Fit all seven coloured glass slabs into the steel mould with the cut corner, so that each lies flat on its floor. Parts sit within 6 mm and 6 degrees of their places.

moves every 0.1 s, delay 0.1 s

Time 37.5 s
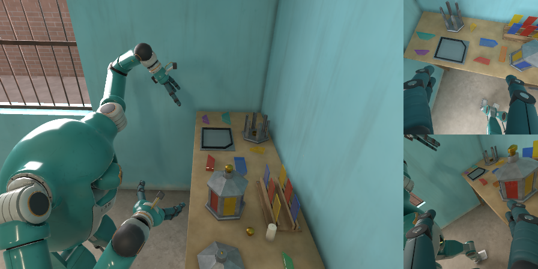C532 R470649394516535592586541470126t500425646i512574647m488574647e418679305 L476612512553584513515506401126t500575645i512426647m488426647e398598553

hold
R500499499
R500498497499501500500
R499494489498504501500
R499488480497506501500
R498482470496509501500
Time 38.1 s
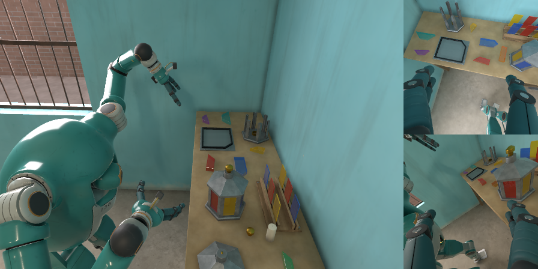C532 R470648392518536591585541467126t500425646i512574647m488574647e417677303 L476612512553584513515506401126t500575645i512426647m488426647e398598553

R497476461496513502500
R495475456496515502500e477479476
R492477454497516501500e472483480
R491478453498516500500e469488484
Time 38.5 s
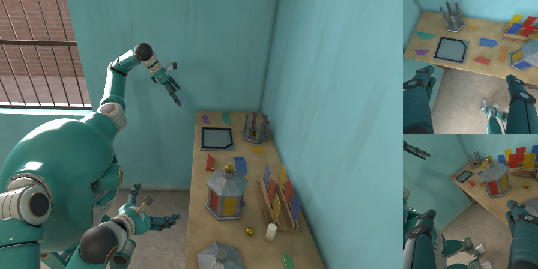C532 R468639376533542584576541450126t500425646i512574647m488574647e409668293 L476612512553584513514506401126t500575645i512426647m488426647e398598553

R490479452499516500500e470491488
R489479452500516499500e471496492
R489480452501517499500e473500496
R488481453502517498500e476503499
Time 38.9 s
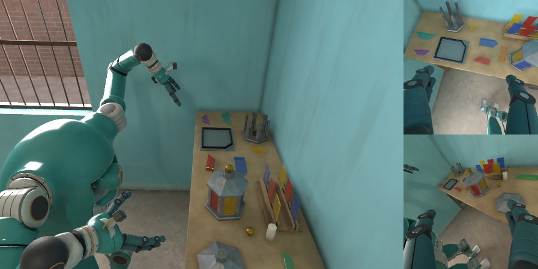C532 R464629355553544573561539432126t500425646i512574647m488574647e395664288 L476612512553584513514506401126t500575645i512426647m488426647e398598553

R486482455503516497500e478507501
R486485461504514496500
R487488469504511496500
R491492480503508498500
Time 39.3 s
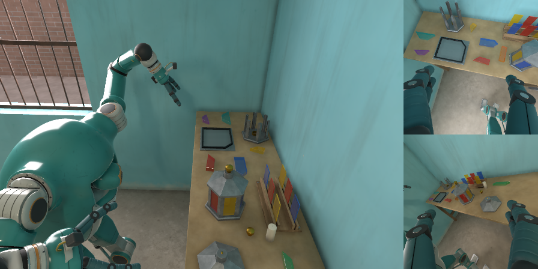C532 R457621335571538559545540420126t500425646i512574647m488574647e386666289 L476612512553584513514506401126t500575645i512426647m488426647e398598553

R496496489501504499500
R499499495500502499500
hold
hold
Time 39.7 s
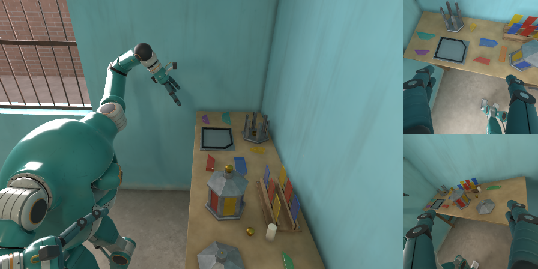C532 R455619329576535554540541418126t500425646i512574647m488574647e383668290 L476612512553584513515506401126t500575645i512426647m488426647e398598553

hold
B501501500
B502504501
B504509503
R501499502 B506514504
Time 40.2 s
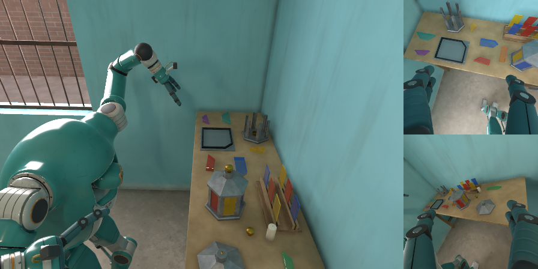C532 R456619330577534554540541418126t500425646i512574647m488574647e383668290 L476612513553583513515506401126t500575645i512426647m488426647e399598554

R501499502 B508518505
B509521507
B511524508
B512528509
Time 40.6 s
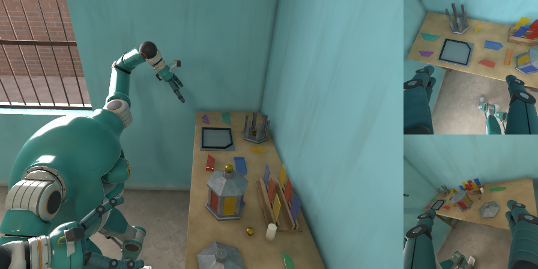C532 R462619339576535556541541419126t500425646i512574647m488574647e390668297 L479612522553584514517506402126t500575645i512426647m488426647e401598561

B514531509
B515533510
B515535511
B516536511
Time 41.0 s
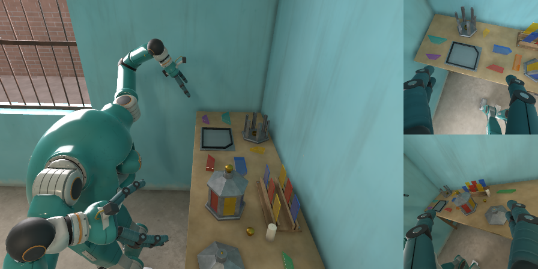C532 R473619355574535558544541420126t500425646i512574647m488574647e402668309 L485612538553584516519506402126t500575645i512426647m488426647e405598573

B517537511
B517537512
B516537512
B516537511
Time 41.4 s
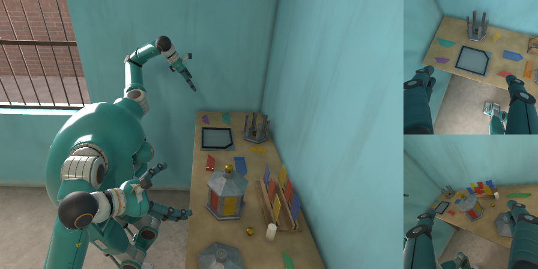C532 R485619373572535560547541421126t500425646i512574647m488574647e415668325 L490612557552584517523506403126t500575645i512426647m488426647e409598589

B516536511
B515534510
B514532510
B513529509
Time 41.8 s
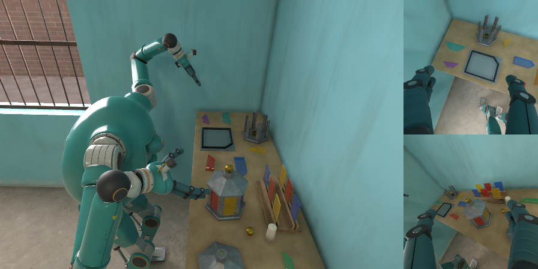C532 R496619391570535563549541423126t500425646i512574647m488574647e428668341 L495612575551584519526506404126t500575645i512426647m488426647e413598604

B511526508
B510522507
B508519506
B507515504
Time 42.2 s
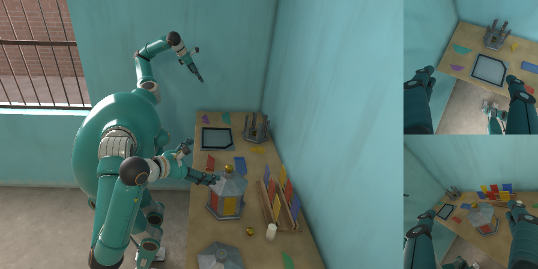C532 R503619404568535564551541424126t500425646i512574647m488574647e437668353 L498612587551584520528506404126t500575645i512426647m488426647e415598616

B505511503
B503506502
hold
hold
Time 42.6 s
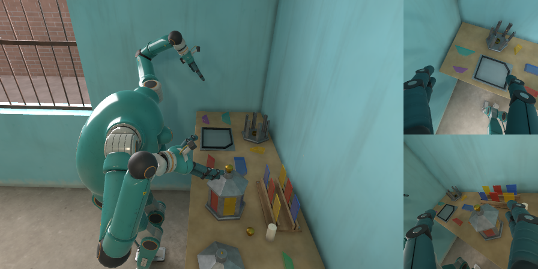C532 R506619408568535565552541425126t500425646i512574647m488574647e441668358 L499612592551584521529506405126t500575645i512426647m488426647e416598621

hold
hold
hold
hold
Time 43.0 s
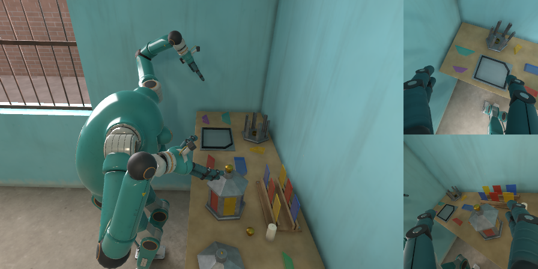C532 R506619408568535565552541425126t500425646i512574647m488574647e441668358 L499612592551584521529506405126t500575645i512426647m488426647e416598620

hold
hold
L505502502497498500500
L515508506491493500500
L528516512484487500500
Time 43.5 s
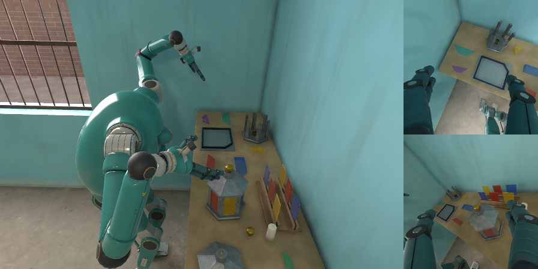C532 R506619408568535565552541425126t500425646i512574647m488574647e441668358 L501613592550584519532503405126t500575645i512426647m488426647e417597621

L539526520479480500500
L545537532476473501500
L544549544476467501500
L537559555479463500500
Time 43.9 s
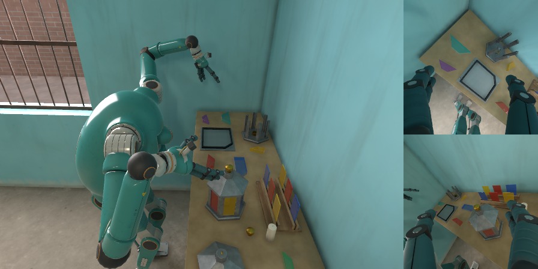C532 R506619408568535565552541425126t500425646i512574647m488574647e441668358 L518627602543590507562476425126t500575645i512426647m488426647e423595622

L525564560483463501500
L512561560489466501500
L502551552494472501500
L497535537497480500500
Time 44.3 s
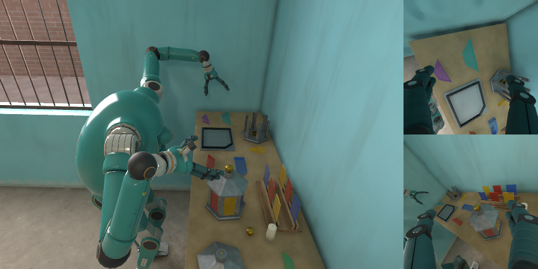C532 R506619408568535565552541425126t500425646i512574647m488574647e441668358 L528654627537593507590467472126t500575645i512426647m488426647e430595622

L497518519499490500500
L498506507
hold
hold
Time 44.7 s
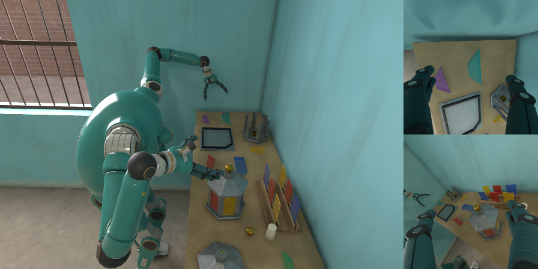C532 R506619408568535565552541425126t500425646i512574647m488574647e441668358 L527661634535593510593467485126t500575645i512426647m488426647e432595623

hold
L499500499500499500500t500492500i500508500m500508500
L498502498500499501500t500488500i500512500m500512500
L495505495499498502500t500489500i500511500m500511500
L492509492497496503500t500491500i500511500m500511500
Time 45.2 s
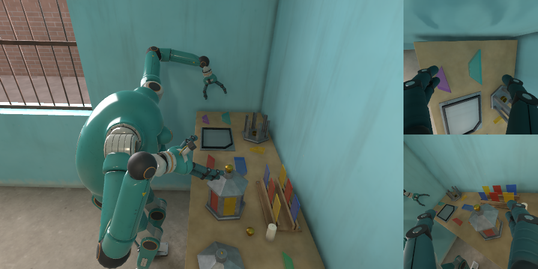C532 R506619408568535565552541425126t500425646i512574647m488574647e441668358 L526662634534593510594467486113t500566646i512436647m488436647e432595623

L488513489496494505500t500493500i500511500m500511500
L486516486496493507500t500494500i500511500m500511500
L485517485495492507500t500494500i500511500m500511500
L484517485495492508500t500494500i500511500m500511500
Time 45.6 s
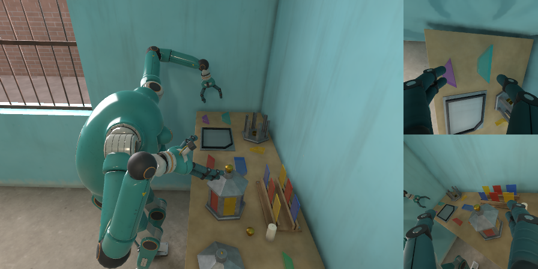C532 R506619408568535565552541425126t500425646i512574647m488574647e441668358 L520668629525596508597475497091t500557646i512448647m488448647e432594622

L484516486495493510500t500493500i500511500m500511500
L486517486495493510500t500492500i500510500m500510500
L488517488495493510500t500491500i500505500m500505500
L490518490496495510500t500491500i500504500m500504500
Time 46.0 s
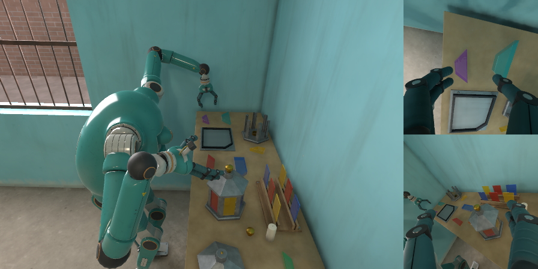C532 R506619408568535565552541425126t500425646i512574647m488574647e441668358 L513675623511599504599489510071t500548646i512461647m488461647e434595623

L493521494497497508500t500491500
L497524496498498505500t500499499i500505499m500505499
L499523498t500489498i500512498m500512498
L500519500t500497500i500502500m500502500
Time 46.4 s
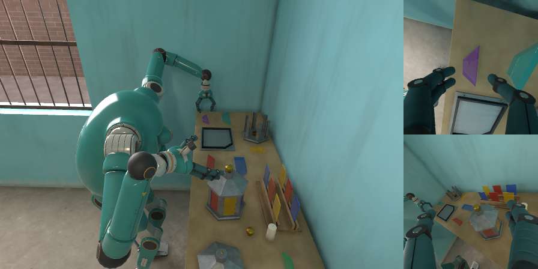C532 R506619408568535565552541425126t500425646i512574647m488574647e441668358 L510685620500600501599500514058t500541646i512465646m488465646e439597624

L500511500500500500500i500496500m500496500
L500505500
L500502500t500501500i500496500m500496500
hold
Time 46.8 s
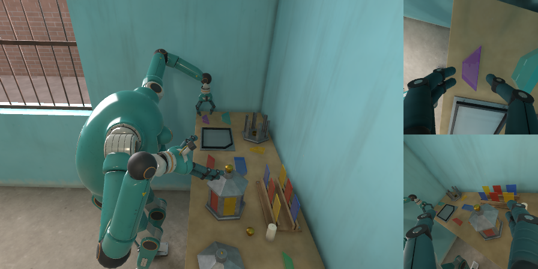C532 R506619408568535565552541425126t500425646i512574647m488574647e441668358 L510689620500600500599500515056t500537646i512464646m488464646e441598624

hold
L500500500
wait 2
L500502500
L500505499
L500510498
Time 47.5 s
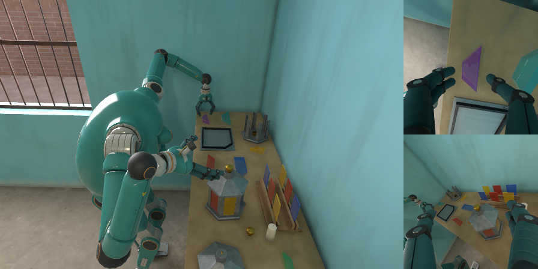C532 R506619408568535565552541425126t500425646i512574647m488574647e441668358 L510690620500600501599500514057t500537646i512464646m488464646e442598624

L499514498500501500500
L499516498
L500516499t500497500i500503500m500503500
L500512500t500495499i500504500m500504500
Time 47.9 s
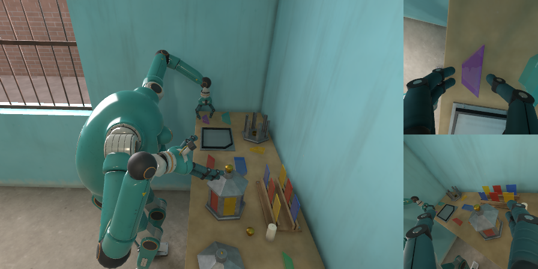C532 R506619408568535565552541425126t500425646i512574647m488574647e441668358 L509696619500600500599500513057t500537646i512464646m488464646e443600625

L500506500t500498500i500502500m500502500
L500502500t500493499i500505500m500505500
Lt500501500i500500501m500500501
L500500500i500499500m500499500
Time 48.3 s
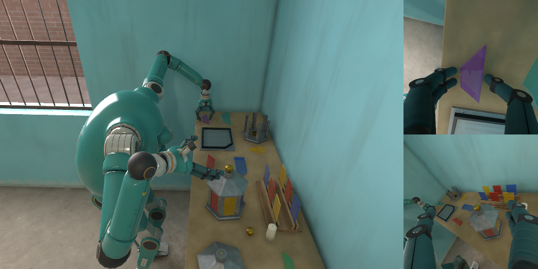C532 R506619408568535565552541425126t500425646i512574647m488574647e441668358 L509699619500600500599500514047t500532645i512468646m488468646e445601625

Lt500497500i500504500m500504500
hold
Li500505500m500505500
Lt500496500i500505500m500505500
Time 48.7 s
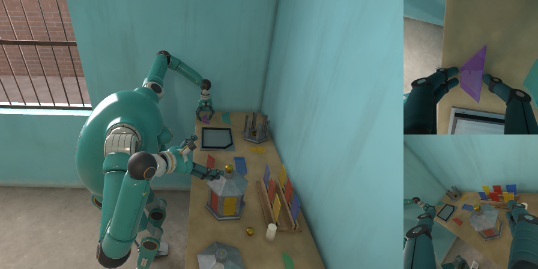C532 R506619408568535565552541425126t500425646i512574647m488574647e441668358 L509699619500600500599500514042t500530645i512471647m488471647e445601625

Lt500496500i500505500m500505500
Lt500496500i500505500m500505500
Lt500501500i500501500m500501500
Lt500493498i500505498m500505498
Lt500485496i500510497m500510497
Lt500480493i500514495m500514495
Li500514496m500514496
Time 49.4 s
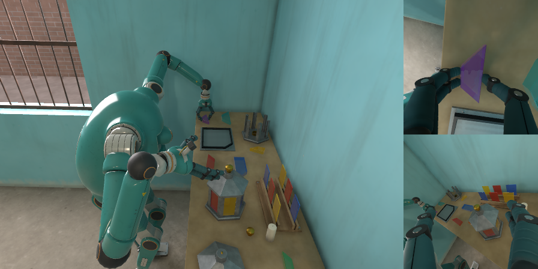C532 R506619408568535565552541425126t500425646i512574647m488574647e441668358 L509699619500600500599500514034t500527645i512475646m488475646e445601625

Lt500481494i500515496m500515496
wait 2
L500497500
L500493500
L500482498500502500500
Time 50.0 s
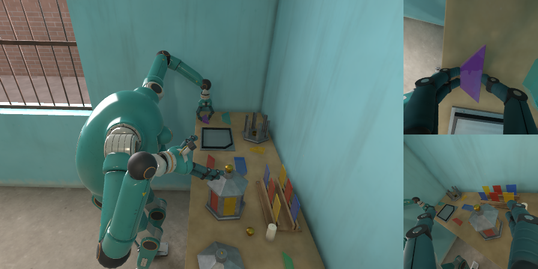C532 R506619408568535565552541425126t500425646i512574647m488574647e441668358 L509698619500600500599500514033t500526645i512475646m488475646e445601625

L501473495500506500500
L502475488500517500500
L504483481500527500500
L506491477500534501500
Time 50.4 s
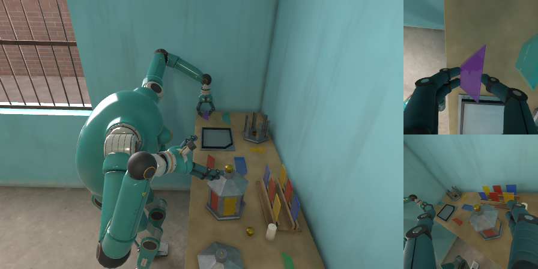C532 R506619408568535565552541425126t500425646i512574647m488574647e441668358 L510688615500600500600500495033t500525645i512475646m488475646e442598624

L506496475500537501500
L506499474500538500500
L506499474500538500500
L506499474500537500500
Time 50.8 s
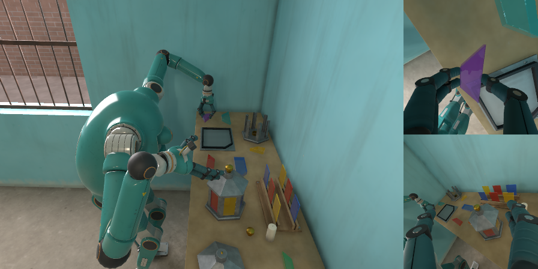C532 R506619408568535565552541425126t500425646i512574647m488574647e441668358 L512687604500600501582501443033t500525645i512475646m488475646e445599624

L507500474499537500500
L506500474499538500500
L506500474500538500500
L506500473500538500500
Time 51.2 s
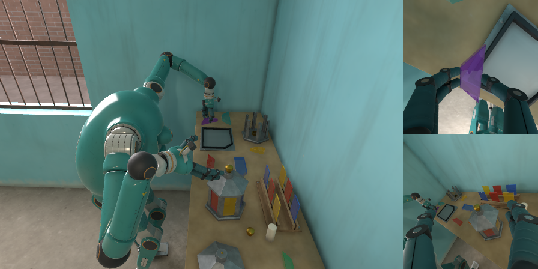C532 R506619408568535565552541425126t500425646i512574647m488574647e441668358 L514687594500600500544500410033t500525645i512475646m488475646e450602625

L506499473500538500500
L506499474500538500500e518505498
L506500475500538500500e520506497
L507499474500538500500e519508498
